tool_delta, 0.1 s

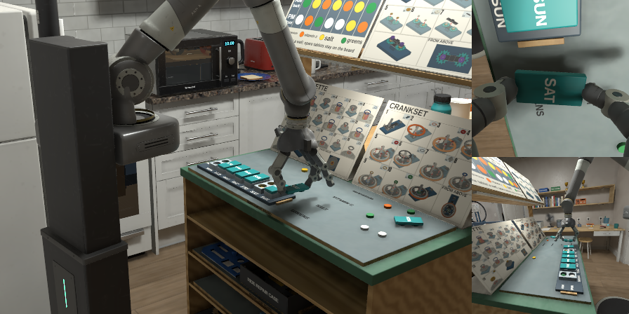R 173 619 1594, 1 100 0, 89 -1 45, 67, tips 0 -47 174, 30 101 174, 0 43 175, -30 102 173. Base. Camera 702, 0 32 95, 100 0 0

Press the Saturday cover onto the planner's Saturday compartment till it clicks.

R564490500501501492485t500529493i500498501m500458486r500495503 B500500500
